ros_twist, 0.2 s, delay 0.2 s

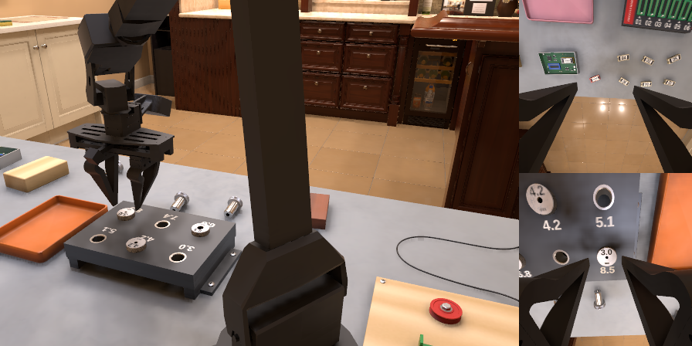R 268 -160 68, 0 0 -100, 0 100 0, 38. L 397 470 238, 1 -2 -100, 1 100 -2, 66. Camera -205 -539 370, 86 31 -41, 34 -94 1

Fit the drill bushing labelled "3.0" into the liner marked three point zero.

right_twist: {linear: {x: -0.003, y: 0.002, z: -0.034}, angular: {x: -0.01, y: 0.01, z: 0.00}}
right_gripper: {position: 0.038}
left_twist: {linear: {x: 0.000, y: 0.000, z: 0.000}, angular: {x: 0.00, y: 0.00, z: 0.00}}
left_gripper: {position: 0.066}
